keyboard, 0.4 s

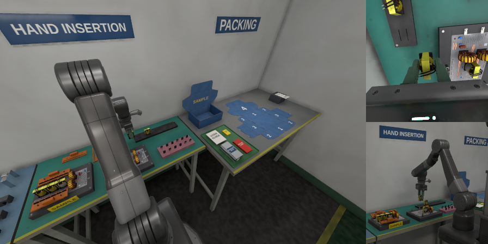R -338 582 608, 0 100 0, 52 0 -86, 32. Base. Camera 701, 0 62 78, 100 0 0

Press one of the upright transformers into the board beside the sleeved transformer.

> a10 r31 s82 x31
